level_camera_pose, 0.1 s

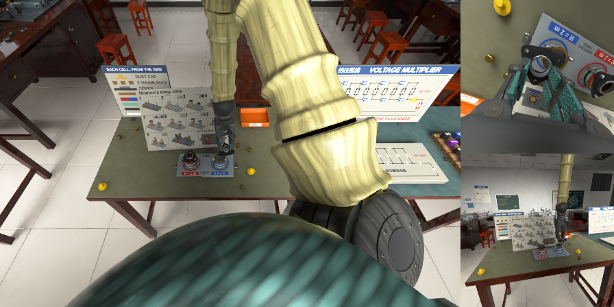R -22 727 588, 1 100 0, -99 1 -16, 35. Base. Head -38 54. Camera 833, 0 81 59, 100 0 0
R494682397501600500401501484035 B500500500 E500500

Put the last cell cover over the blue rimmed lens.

R488683394501600500400501498026
